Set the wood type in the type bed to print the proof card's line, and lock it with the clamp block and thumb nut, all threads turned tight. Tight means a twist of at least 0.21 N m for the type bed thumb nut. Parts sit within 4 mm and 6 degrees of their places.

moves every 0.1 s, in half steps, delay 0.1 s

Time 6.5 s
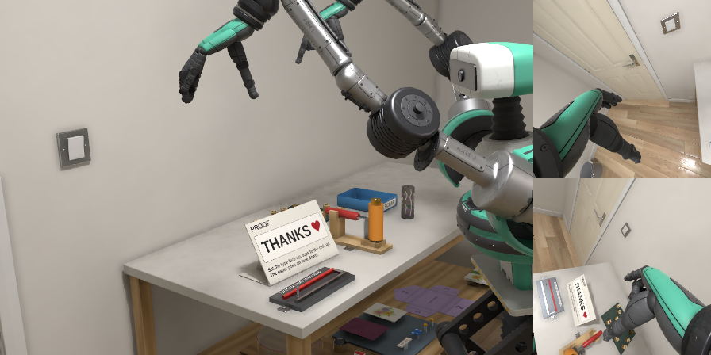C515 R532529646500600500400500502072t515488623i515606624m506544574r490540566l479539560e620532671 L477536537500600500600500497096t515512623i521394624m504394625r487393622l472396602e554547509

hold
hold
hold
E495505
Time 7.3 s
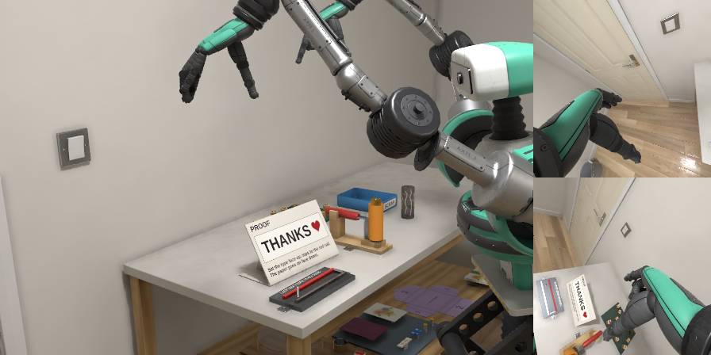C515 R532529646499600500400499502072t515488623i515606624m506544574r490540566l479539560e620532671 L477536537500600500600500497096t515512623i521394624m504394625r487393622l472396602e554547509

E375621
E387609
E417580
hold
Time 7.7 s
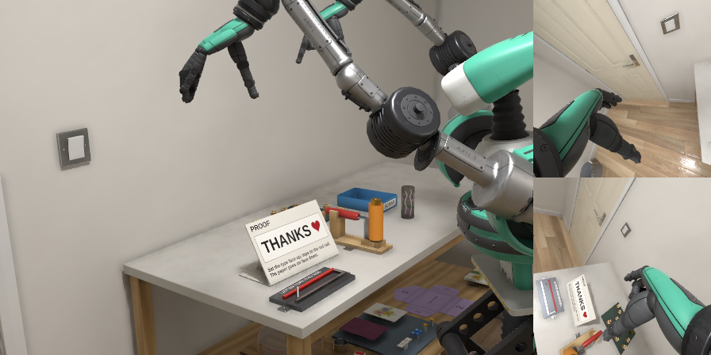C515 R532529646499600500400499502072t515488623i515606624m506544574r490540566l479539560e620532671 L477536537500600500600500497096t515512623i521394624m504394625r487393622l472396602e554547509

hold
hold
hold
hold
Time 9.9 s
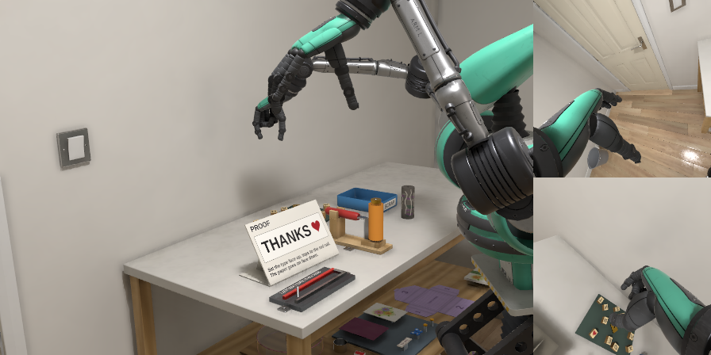C515 R497588695500600500414501551034t515513624i515580625m506544574r490540566l479539560e603547680 L519536493499600500600501497096t515512623i521394624m504394625r487393622l472396602e577555455

R463626551501516502500 L553498442e559504464
R466630546501514502500 L546500449e550506472
R471632539501512502500 L534498462e537504481
R477632531500510503500 L521500476e522502489
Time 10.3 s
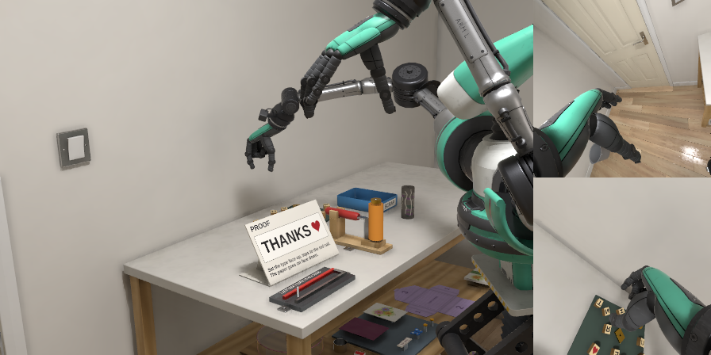C515 R490613705501600500421501561034t515513624i515580625m506544574r490540566l478539560e593553680 L530536481500600500600500497096t515512623i521394624m504394625r487393622l472396602e589556448

R483624523500508503500 L511498488
R489610515
R492588507501502502500
R497564503
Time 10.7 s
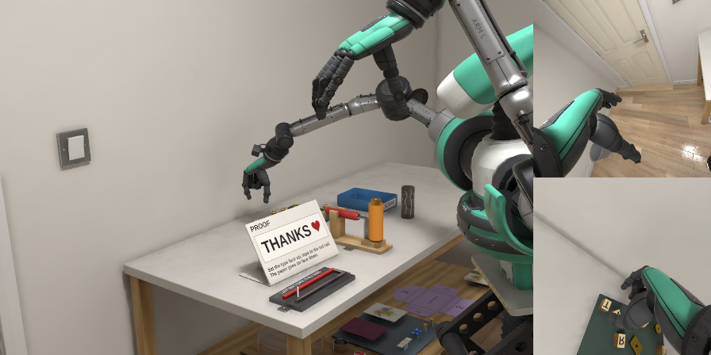C515 R486638710501600499424501565034t515513624i515580625m506544574r490540566l478539560e584561679 L533536478500600500600500497096t515512623i521394624m504394625r487393622l472396602e592557446

R498534501
R500512500
hold
hold
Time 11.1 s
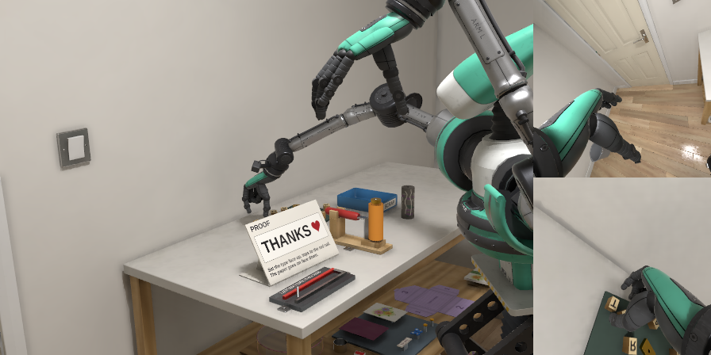C515 R486647711500600500424500565034t515513624i515580625m506544574r490540566l478539560e581565678 L533536478500600500600500497096t515512623i521394624m504394625r487393622l472396602e592557446

hold
hold
R501512502t500504500i500497500
R504524505500498500500t500506500i500495500
R504532505
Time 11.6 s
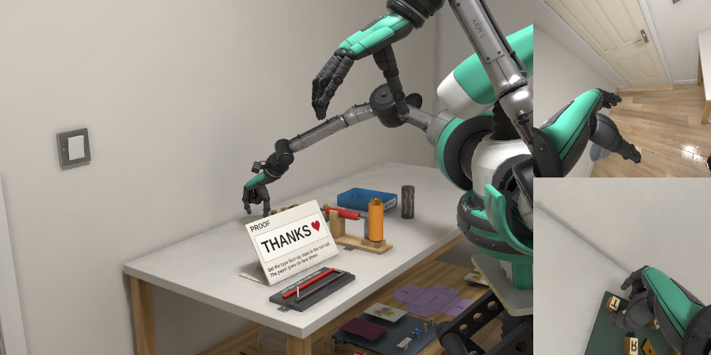C515 R486648711500600500424500565032t515515624i515579625m506544574r490540566l478539560e581565678 L533536478500600500600500497096t515512623i521394624m504394625r487393622l472396602e592557446

R503530503t500504500i500495500
R500524500501500502500t500504500i500495500
R500514500t500504500
R500506500t500504500i500496500
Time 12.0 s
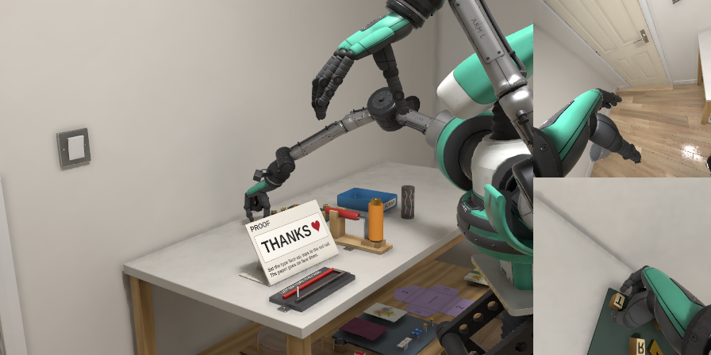C515 R486654711500600500424500564023t515520624i515573625m506544574r490540566l478539560e580567678 L533536478500600500600500497096t515512623i521394624m504394625r487393622l472396602e592557446

Rt500504500i500496500
Rt500504500i500496500
Rt500504500i500496500
Rt500504500i500496500
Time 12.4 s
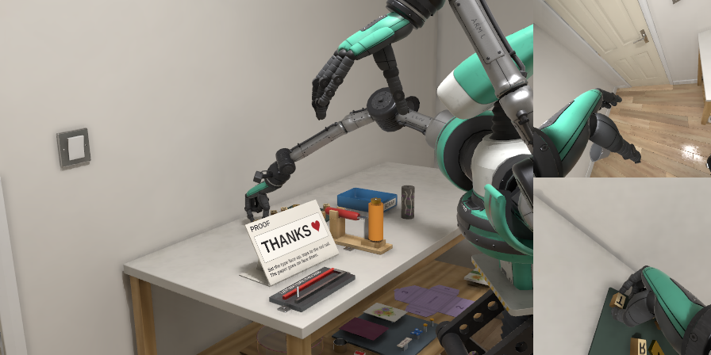C515 R486654712499600500424499565016t516525625i515569625m506544574r490540566l478539560e579568678 L533536478500600500600500497096t515512623i521394624m504394625r487393622l472396602e592557446

R500498500t500505500i500496500
R500494500t499505500i500495500
R500488500t500502499i500497499
R500472500t500508497i501491497m500500499r500500498l501500498
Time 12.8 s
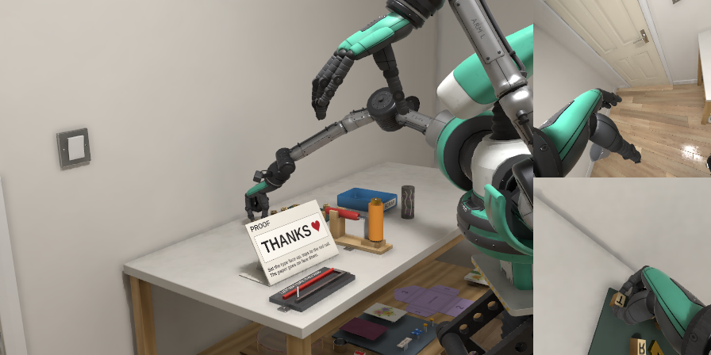C515 R486654712499600500424499565012t515528625i515566626m506544574r490540566l478539560e579568678 L533536478500600500600500497096t515512623i521394624m504394625r487393622l472396602e592557446

R500458500t501515495i502485495m500500497r500500497
R502458499t502517495i502484495r500500497l501500497
R503468500m500500497r500500497
R503482500m500500497r500500497l501500497
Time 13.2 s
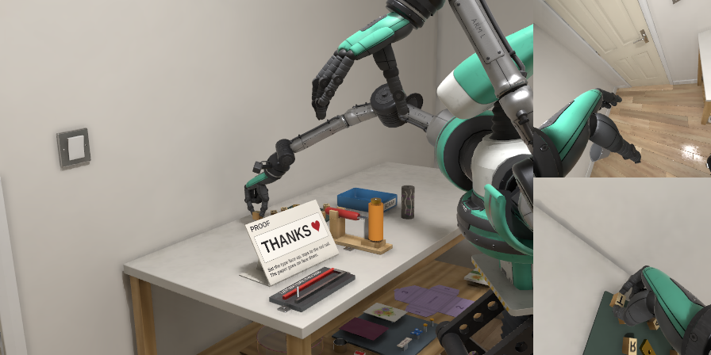C515 R486647711499600501424499565010t515529624i515565625m506544571r490540563l479539557e582565679 L533536478500600500600500497096t515512623i521394624m504394625r487393622l472396602e592557446

Rm500500497r500500497
Rm500500497r500500497l500500498
Rm500500497r500500497l500500498
hold
Rm500500497r500501498l500501498
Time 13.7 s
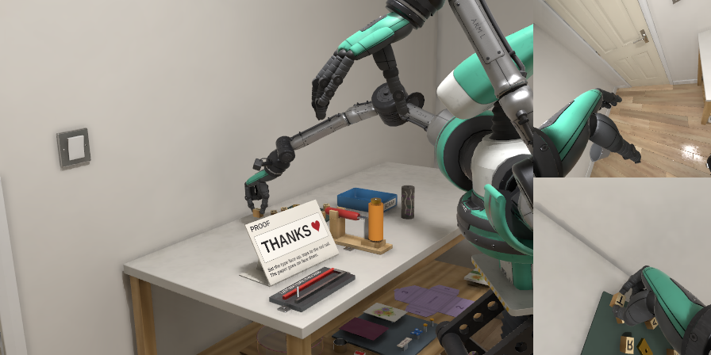C515 R486645711499600500424499565010t515529624i515565625m506544567r490540559l479539554e582564679 L533536478500600500600500497096t515512623i521394624m504394625r487393622l472396602e592557446

hold
hold
R502476499500498500500m500501498r499501499l500501499
R503448495500494500500
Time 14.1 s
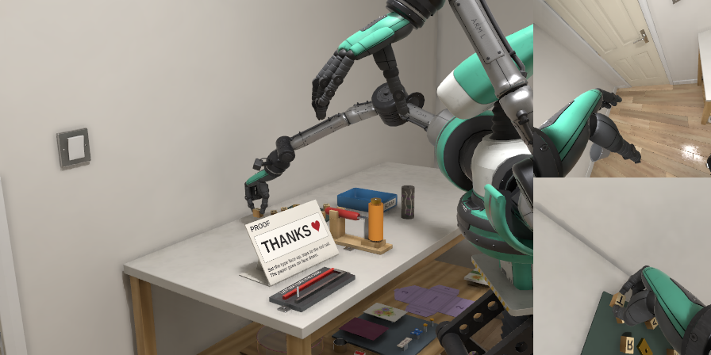C515 R486645711499600500424499565010t515529624i515565625m506544564r490541557l479540552e582564679 L533536478500600500600500497096t515512623i521394624m504394625r487393622l472396602e592557446

R510414481500482500500
R516398464499468498500r500501499l500501499
R526396445499450498500
R534406430499436498500
